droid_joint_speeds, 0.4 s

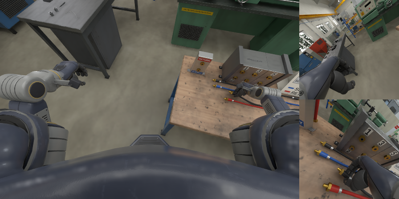R joints 91 59 -100 64 58 -33 10, 435 -585 898, -1 1 -100, 90 -44 -1, 11, tips 16 32 125, 21 61 126, 4 57 125, -12 55 122, -28 55 109. L joints 98 34 -72 137 42 -88 7, 385 297 1153, 20 0 -98, -98 0 -20, 25, tips 15 -27 124, 21 -67 125, 5 -67 125, -12 -68 121, -27 -70 109. Torso joints 738. Base. Head 0 66. Camera 92 -2 1576, 41 0 -91, 0 -100 0

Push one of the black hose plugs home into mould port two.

[-0.07, -0.18, 0.29, 0.16, -1.13, -0.61, 1.53, 1.00, 0.000, 0.000, 0.000, 0.000, 0.000, 0.000, 0.000, 0.000, 0.000, 0.000, 0.000, 0.000, 0.000, 0.000, 0.000, 0.00, 0.00, -0.01, 0.00, -0.01, 0.00, 0.00, 0.73, 0.000, 0.000, 0.000, 0.000, 0.000, 0.000, 0.000, 0.000, 0.000, 0.000, 0.000, 0.000, 0.000, 0.000, 0.000, 0.001, 0.000, 0.000, 0.000, 0.00, 0.00]
